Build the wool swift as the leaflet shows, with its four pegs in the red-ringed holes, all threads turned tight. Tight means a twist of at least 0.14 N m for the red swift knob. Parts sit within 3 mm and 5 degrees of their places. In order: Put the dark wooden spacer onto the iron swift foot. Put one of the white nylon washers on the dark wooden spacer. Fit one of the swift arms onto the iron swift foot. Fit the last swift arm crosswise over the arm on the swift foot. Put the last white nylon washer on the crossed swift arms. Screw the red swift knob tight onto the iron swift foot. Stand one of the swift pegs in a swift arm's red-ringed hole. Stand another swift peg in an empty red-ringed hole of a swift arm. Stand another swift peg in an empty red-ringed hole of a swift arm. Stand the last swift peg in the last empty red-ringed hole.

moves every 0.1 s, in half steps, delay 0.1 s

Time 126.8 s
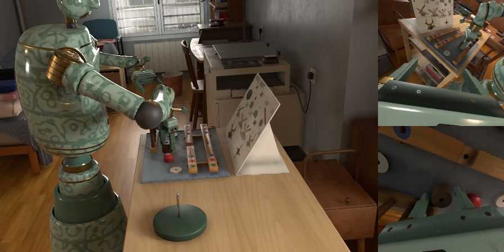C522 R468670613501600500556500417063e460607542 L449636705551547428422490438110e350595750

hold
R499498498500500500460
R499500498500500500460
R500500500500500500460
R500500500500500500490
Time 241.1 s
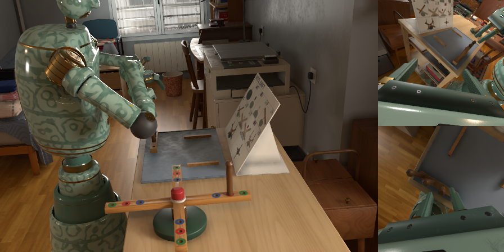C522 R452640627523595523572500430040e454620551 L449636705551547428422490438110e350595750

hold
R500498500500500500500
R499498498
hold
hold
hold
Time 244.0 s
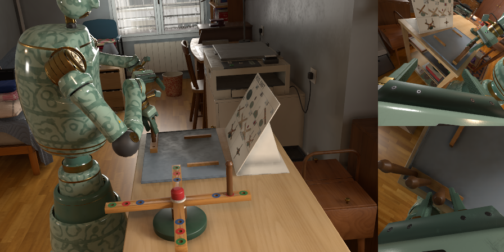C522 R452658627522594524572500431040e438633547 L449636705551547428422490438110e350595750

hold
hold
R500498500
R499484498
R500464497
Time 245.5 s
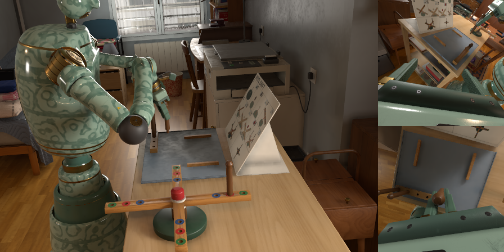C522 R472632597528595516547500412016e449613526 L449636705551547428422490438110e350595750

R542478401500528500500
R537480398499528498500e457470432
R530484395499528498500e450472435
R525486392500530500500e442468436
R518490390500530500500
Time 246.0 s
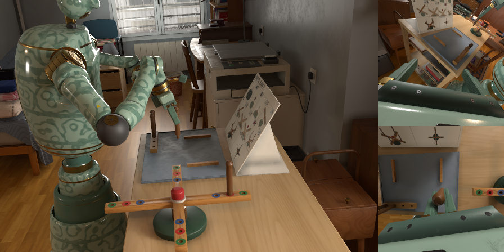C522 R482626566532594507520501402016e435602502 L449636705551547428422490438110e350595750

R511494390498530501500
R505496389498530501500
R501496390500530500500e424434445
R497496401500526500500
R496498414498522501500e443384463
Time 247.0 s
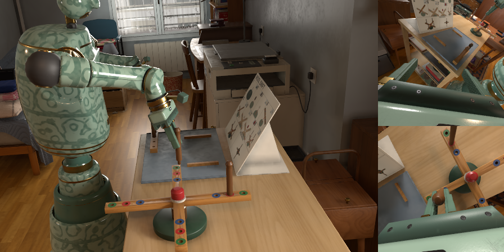C522 R484625515532594492474500403016e406553486 L449636705551547428422490438110e350595750

R498496387500530500500
R498496390500530500500
R498496390498530501500
R498498390498530501500
R499498392500528500500
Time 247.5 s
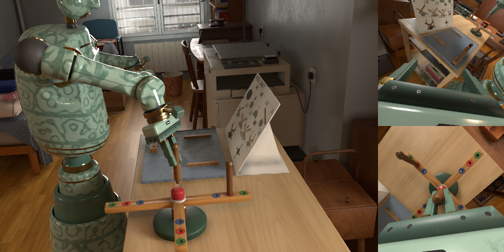C522 R483624481528595483446501416016e401545487 L449636705551547428422490438110e350595750

R499498392500528500500
R498506393497528500500
R497520401497526500500
R499542430498520501500
R499556460500512500500
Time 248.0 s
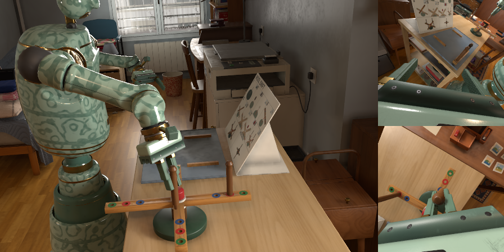C522 R482626456524594477429501430016e402550486 L449636705551547428422490438110e350595750

R499550483
R499530496
R501514502
hold
hold
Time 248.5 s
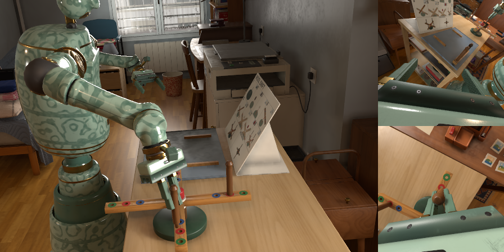C522 R482635452523594476426501432016e405557485 L449636705551547428422490438110e350595750

hold
hold
R498498501500502500500
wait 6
R503500498
R508500494
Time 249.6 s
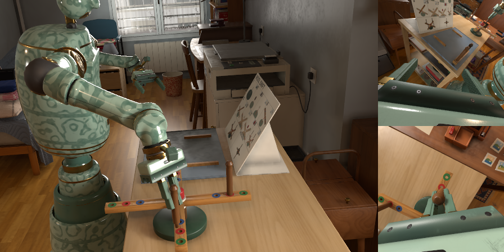C522 R482635453523594476426501433016e405557485 L449636705551547428422490438110e350595750

R509500493
R509502495
R505506496
R502512499
R500510497
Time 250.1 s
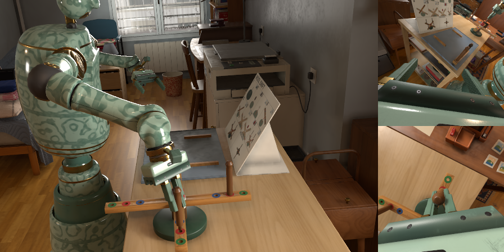C522 R484636451523594476426501433016e407560484 L449636705551547428422490438110e350595750

R500506497
R498502501
R499502506
R498500501
R500500497501500502500
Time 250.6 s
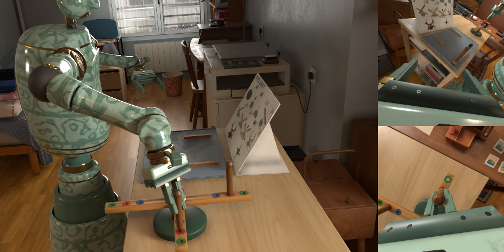C522 R484638451523594476426501433016e407561484 L449636705551547428422490438110e350595750

R499502498
R500502503
R498500501
R500500497
R500502500
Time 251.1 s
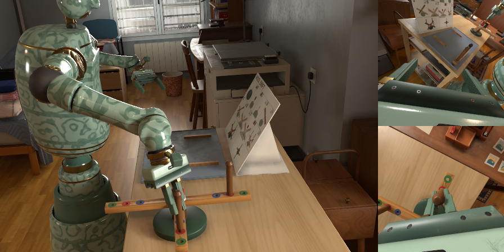C522 R484638451522595477426501433016e407562484 L449636705551547428422490438110e350595750

R500502503
hold
R499500498
R499502498
R500504500
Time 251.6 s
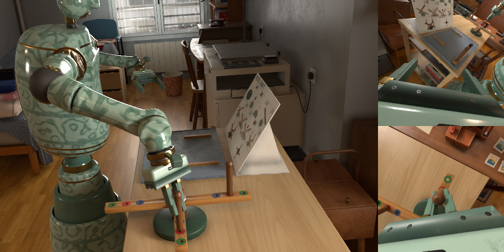C522 R484639451522595477426501433016e407562484 L449636705551547428422490438110e350595750

R500504500
R500504500
hold
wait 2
R500500500
R500504500
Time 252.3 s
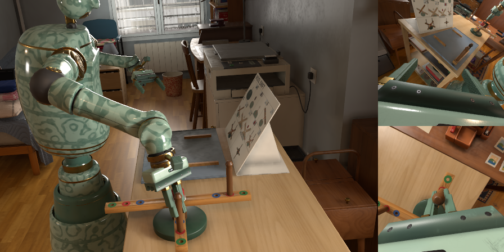C522 R484640451522595477426501433016e407563484 L449636705551547428422490438110e350595750

R500506500
R500504500
R500502500
hold
hold
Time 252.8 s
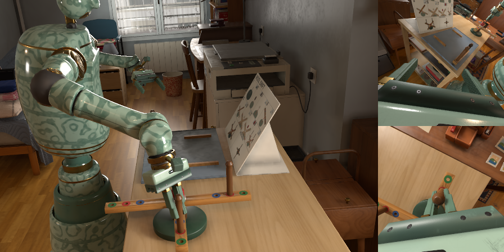C522 R485641451522595477426501433016e408564484 L449636705551547428422490438110e350595750

hold
R498500501500500500540
R498500501500500500540
R500498500500500500538
hold
hold
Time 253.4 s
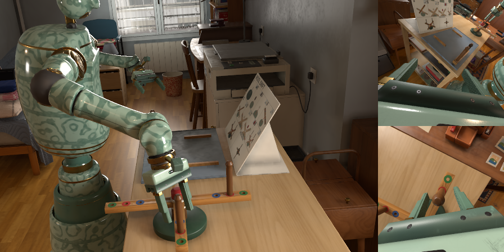C522 R485641451522595477426501433061e408564484 L449636705551547428422490438110e350595750

hold
hold
hold
hold
R500482500
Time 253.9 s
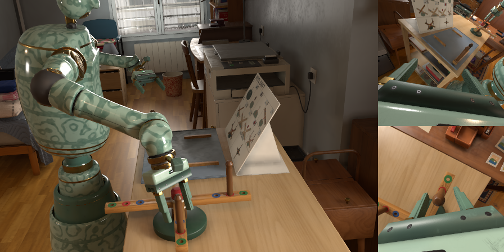C522 R485641451522595477426501433061e408564484 L449636705551547428422490438110e350595750

R499460498
R497430500
R498408507500498500500
R499408531500492500500
R497428561500484500496
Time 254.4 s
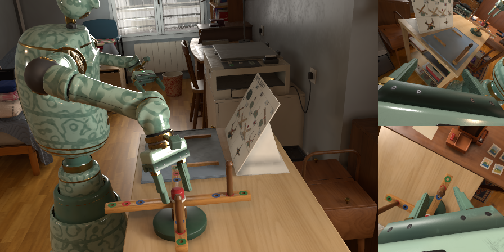C522 R484623454523595477428501431061e404553485 L449636705551547428422490438110e350595750

R494462591500476500500
R494488609500472500500
R493504615500470500500
R496506615502470499496
R495506618503470500500
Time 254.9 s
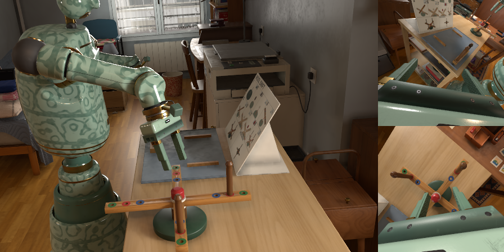C522 R483618481528594482447500415053e399544487 L449636705551547428422490438110e350595750

R494504616503470500500
R494506616500468500500
R493506617502468499496
R493506617502470499500
R494506616503470500500
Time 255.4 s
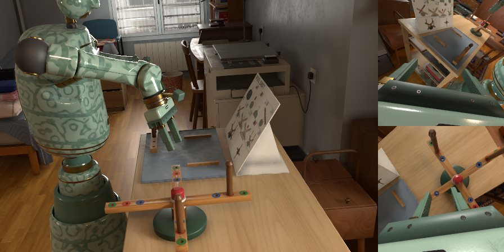C522 R482619509532594490470500405049e401545487 L449636705551547428422490438110e350595750

R494506613503470500500
R494506609500472500496e547608486
R493504589500478500500e544680491 Le500500500
R494504568502482499500e539684508
R499502567502482499500
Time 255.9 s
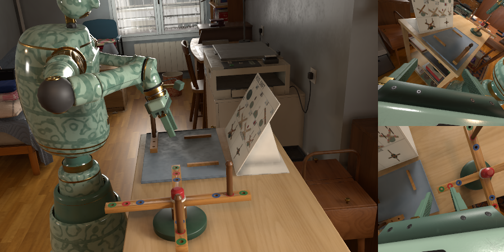C522 R480621536533594498493500400045e411569485 L449636705551547428422490438110e350595750

R494506568500482500500
R491506586500478500500
R484508604500472500495
R480510612499470498500
R478512611500470500500
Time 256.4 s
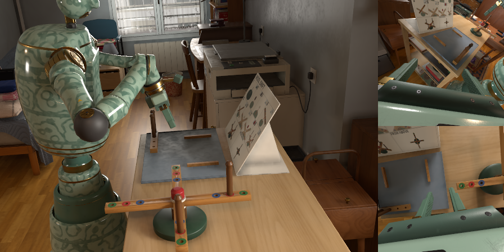C522 R477623562533594506517500402040e431597498 L449636705551547428422490438110e350595750

R475514611502470499500e569548573
R472516611502470499500e564546579
R470520612500470500500e561538585
R468520609500470500500e552534589
R464520607502470499500e542534589
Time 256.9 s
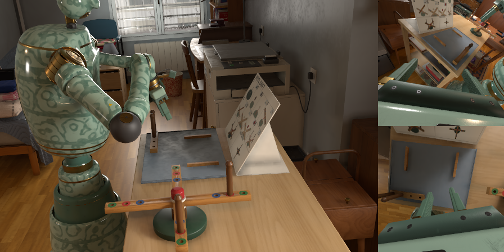C522 R471628589531594513541499409040e446606515 L449636705551547428422490438110e350595750

R461522606503470500500e532536594
R460522605501472502500e528526592
R460526605500472500500e524518590
R456526603502472499500e511526593
R455526598502472499500e496538592
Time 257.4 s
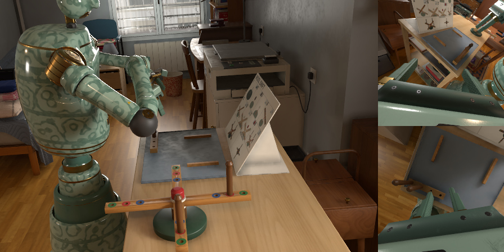C522 R460635621526594522566499425040e456615545 L449636705551547428422490438110e350595750

R459524590503474500500
R465522575501478502500
R475516552500484500500
R486508531502492499500
R493504513503496500500
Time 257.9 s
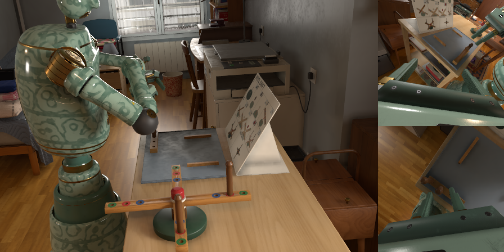C522 R452640638522594526578499437040e454620560 L449636705551547428422490438110e350595750

hold
hold
hold
R500500500
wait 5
R502512499
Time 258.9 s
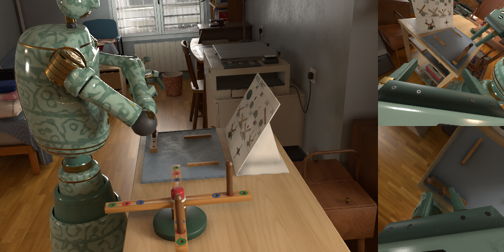C522 R451641639522594527579500438040e453622562 L449636705551547428422490438110e350595750

R502526499e475528497
R500546500e458542492
R498560501501500502500e452544487
R500558500e459536484
R499546498e470524488
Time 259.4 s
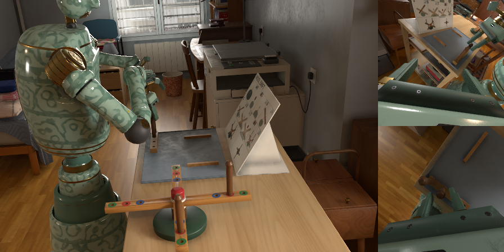C522 R452650639521594527579500438040e445629560 L449636705551547428422490438110e350595750

R499532498
R500518500
R500508500
hold
hold
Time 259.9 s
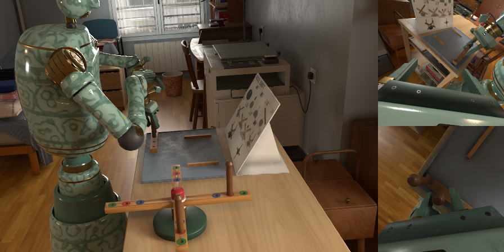C522 R452658639521594527579500438040e441633557 L449636705551547428422490438110e350595750

hold
R499500498500500500460
hold
hold
R500498500
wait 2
R500490500
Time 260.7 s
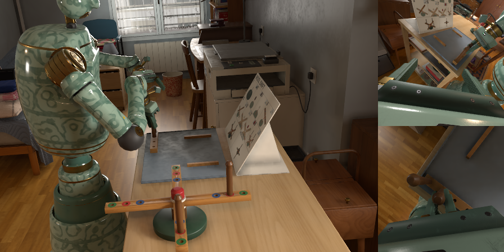C522 R452658639521594527579500438016e441633557 L449636705551547428422490438110e350595750

R500474500
R500450497500502500500
R502422493
R515422471500510500500
R535450435498522501500e537460453
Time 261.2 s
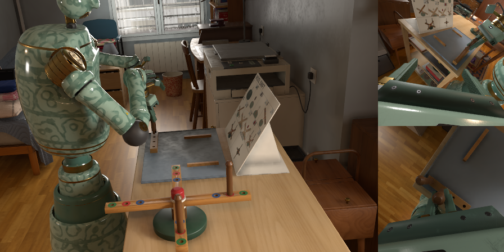C522 R452648639521594527578500437016e447628559 L449636705551547428422490438110e350595750

R548476409498530501500e515472422
R554486400500534500500e506476409
R554488397499534498500e497474408
R554488397497534500500e490474409
R553488398498534501500e482472412
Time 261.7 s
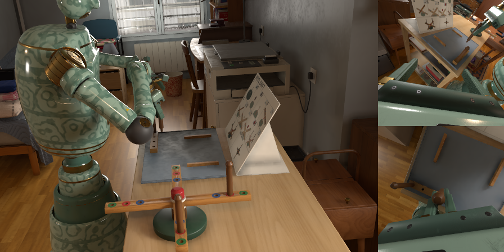C522 R465639614528594520557500418016e450619536 L449636705551547428422490438110e350595750

R550488398500534500500e476472414
R546488396500534500500e470470417
R540488392500536500500e465468419
R532488391499536498500e458466424
R526486391497534500500e455462426
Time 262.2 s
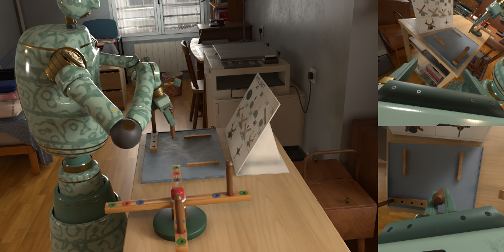C522 R476636588532594512531501405016e443612517 L449636705551547428422490438110e350595750

R519486391498534501500e448458427
R512488389500534500500e441452427
R504488388500534500500e435446429
R498488387500534500500
R496488387498534501500
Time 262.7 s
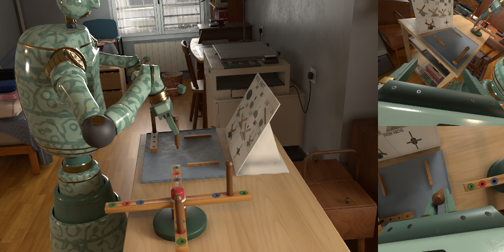C522 R481632558534594501499501400016e428600497 L449636705551547428422490438110e350595750

R494490385498534501500
R495496395500530500500
R496508414499524498500
R499518443499516498500
R499524473500508500500
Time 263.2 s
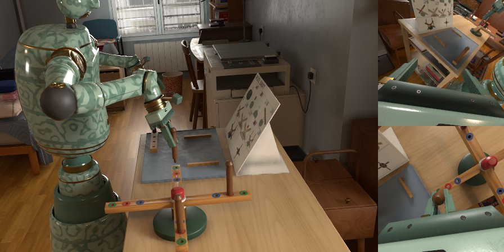C522 R480631530533594490471500404016e411571485 L449636705551547428422490438110e350595750

R498520491
hold
hold
hold
hold
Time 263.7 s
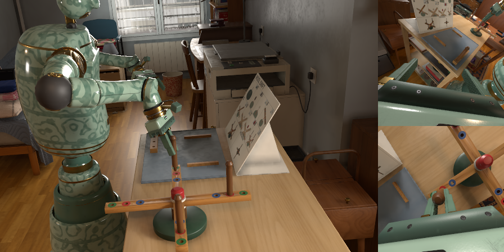C522 R479635527533594489468500405016e410567485 L449636705551547428422490438110e350595750

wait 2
R502502499
R505506496501502502500
R503512498
R500514500
R498510501
R498506501
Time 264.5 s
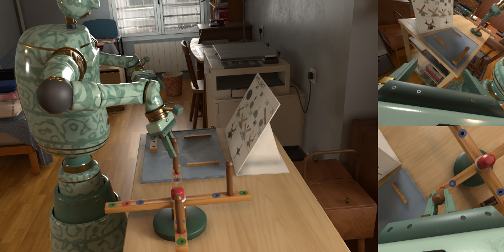C522 R480637526532594490467501405016e410570485 L449636705551547428422490438110e350595750

R499504498
R499502496
R499500498
R500500503
R501500502
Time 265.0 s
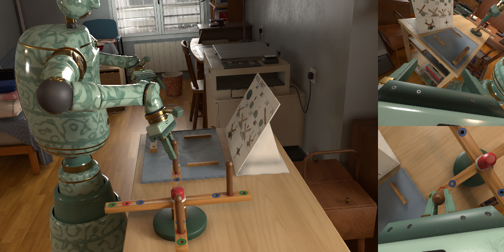C522 R480639526532594489467501405016e410570485 L449636705551547428422490438110e350595750

R500502497
R499502498
R498500504
R500500503
R500502497
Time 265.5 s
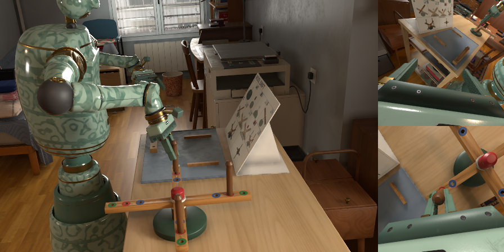C522 R480639526532594489467500405016e410571485 L449636705551547428422490438110e350595750

hold
R500500500
R500502503
R500504500
R500504500
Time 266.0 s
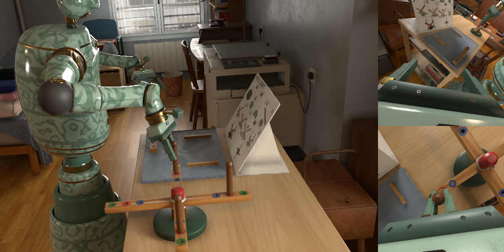C522 R480640526532594489467500405016e411571485 L449636705551547428422490438110e350595750

R500504500
hold
hold
hold
R498500501
R500504500
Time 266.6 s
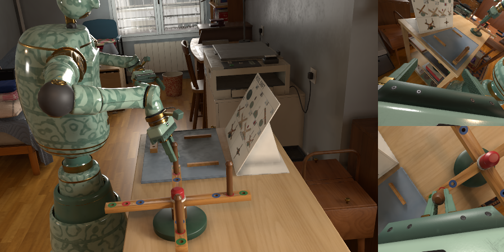C522 R480641526532594489467501405016e411572485 L449636705551547428422490438110e350595750

hold
R500504500
hold
hold
hold
R499500498500500500540
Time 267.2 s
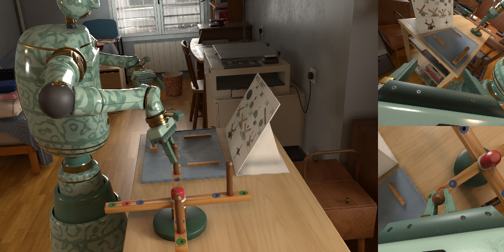C522 R480642526532594489467501405016e411573485 L449636705551547428422490438110e350595750

R499500498500500500540
R500498500500500500528
hold
hold
hold
